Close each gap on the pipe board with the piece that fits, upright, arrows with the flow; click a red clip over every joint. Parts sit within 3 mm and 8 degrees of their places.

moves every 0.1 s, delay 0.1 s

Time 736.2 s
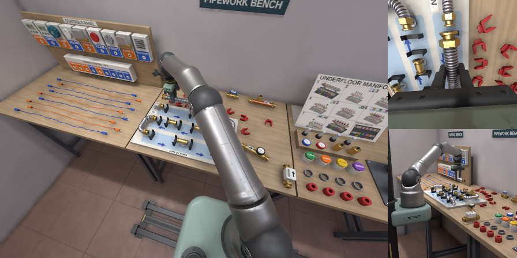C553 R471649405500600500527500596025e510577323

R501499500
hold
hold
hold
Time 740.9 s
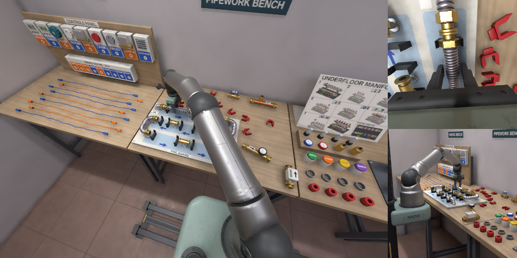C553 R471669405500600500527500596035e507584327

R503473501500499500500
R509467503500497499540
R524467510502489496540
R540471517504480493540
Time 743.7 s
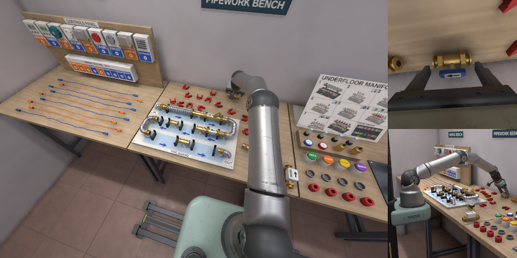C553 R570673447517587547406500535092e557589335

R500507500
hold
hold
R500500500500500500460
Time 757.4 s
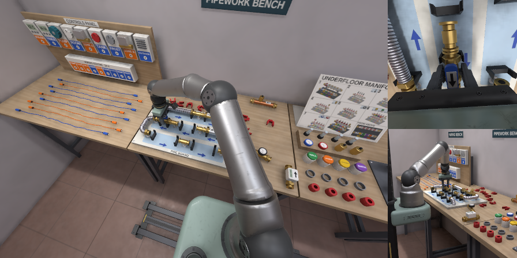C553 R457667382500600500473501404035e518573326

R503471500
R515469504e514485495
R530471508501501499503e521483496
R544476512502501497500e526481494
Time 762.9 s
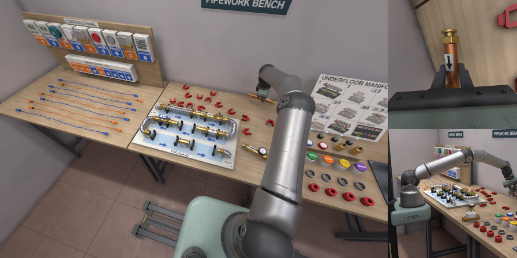C553 R609661422534593515450531419025e579584327

R447481476500534500500
R444483475500534501500
R443485475499533501500
R442487474499532500500
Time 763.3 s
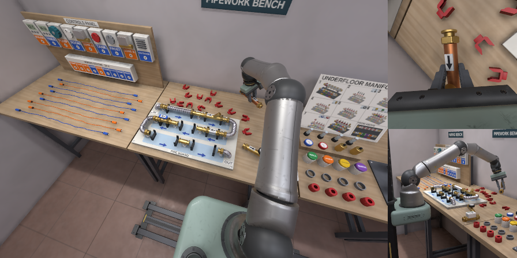C553 R585653411537593497417531454025e565573327

R440489474500530500500
R439490473500529500500
R440491473499529501500
R439492474499528501500
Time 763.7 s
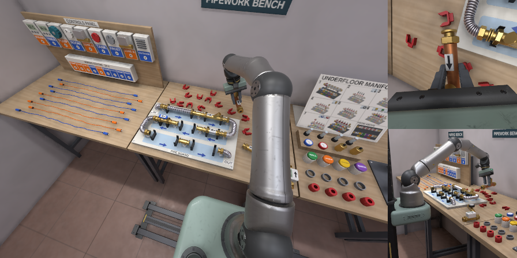C553 R559649400531593480405531496025e552567326

R439493474500528500500e481491496
R438495473500528500500
R438496473500527501500
R438497474500528501500
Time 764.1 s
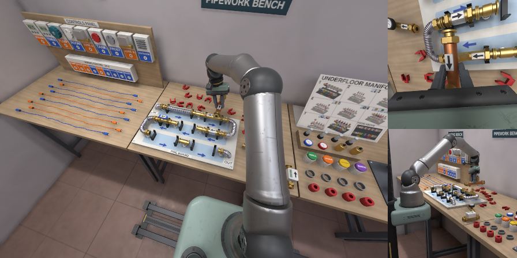C553 R532647388520593469412531536025e543562323

R438497474500528500500
R439499474499528500500
R438500473499529501500
R438501473500530501500
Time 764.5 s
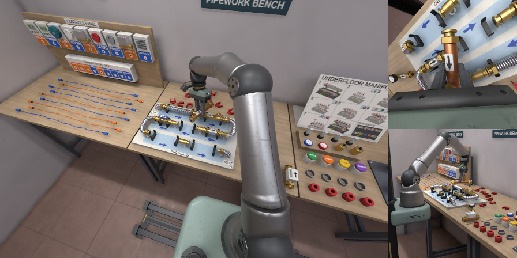C553 R505646376506593463436532570025e534558320

R439502474500531500500
R439505474500533500500
R441507474500534501500
R444509476500535501500
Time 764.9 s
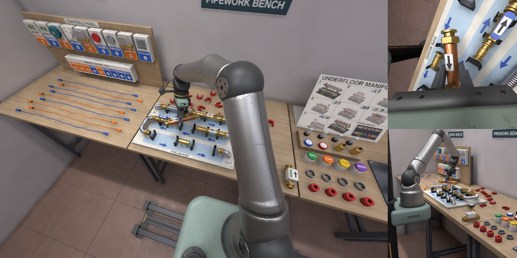C553 R479648364488593465476531592025e525553314

R449510479500534500500
R461510484500528500500
R475508489500521501500
R488504495500512501500
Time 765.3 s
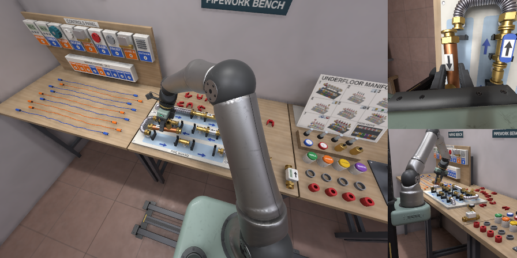C553 R459652355473593474520531593025e518549308

R496501499500504500500
hold
hold
R502507500500500498500
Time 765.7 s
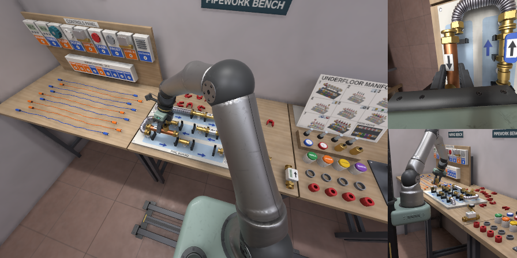C553 R457653354471593476526532591025e517548307

R503514500499500496500
R502514500e498508507
R501511500
R501507500
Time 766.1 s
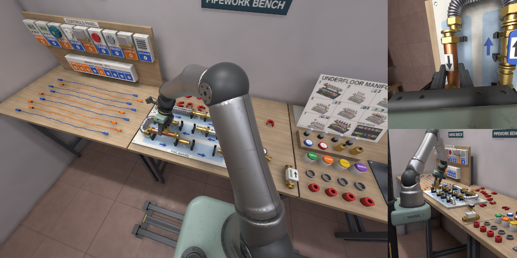C553 R458659354474594476527531591025e516551308

R499504499
R498501500
R497500501
R498501501500500502500
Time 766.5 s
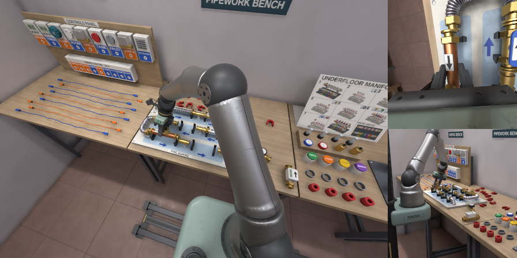C553 R457661354474593475527531591025e515552310

R500503500501500503500
R500507500
R501510500
R501511500
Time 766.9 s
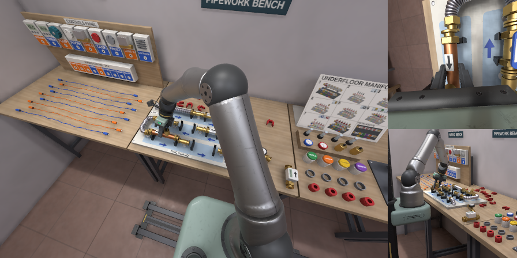C553 R457663354472593476526531591025e516553311

R501510500
R501507500
R501504501
hold
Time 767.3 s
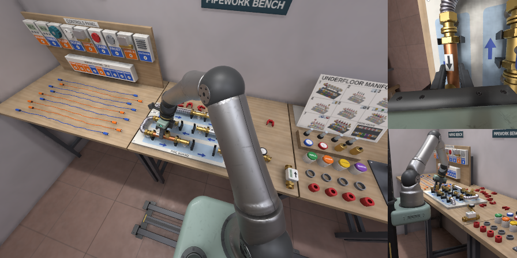C553 R457668354472593476526531591025e516555312

R500500500
hold
hold
R500501500500500501510
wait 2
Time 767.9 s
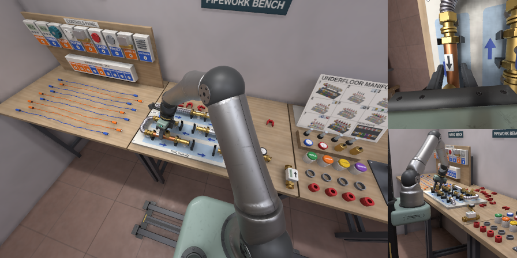C553 R457668355471593476526531591035e516555313

hold
R500496501
R501490503
R501489504
R501494502
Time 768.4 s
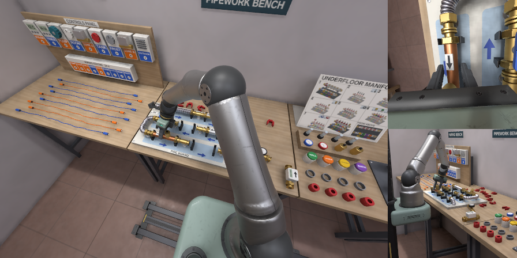C553 R457666355471593476526531591035e516554312

hold
hold
hold
R500492500
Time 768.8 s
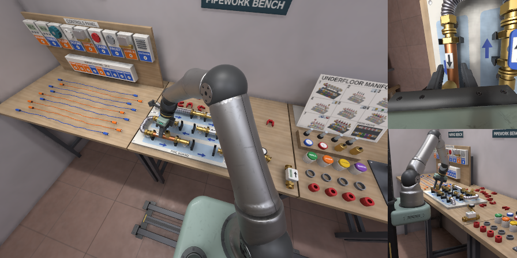C553 R458664356471593476526531591035e516554312

R500482500
R503473499
R510468498500500499509
R527469496501502497500
